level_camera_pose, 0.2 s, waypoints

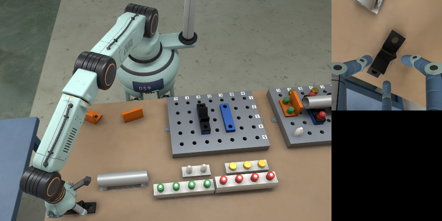R -342 899 262, -1 100 4, 6 4 -100, 62, tips 0 -39 147, 34 19 147, -34 20 146. Base. Camera 961, -2 81 59, 100 3 0
R415725315499600504506504400062t500500500i500500500m500500500 B500500500

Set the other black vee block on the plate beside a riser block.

R415726315499600504505504400062m501500500
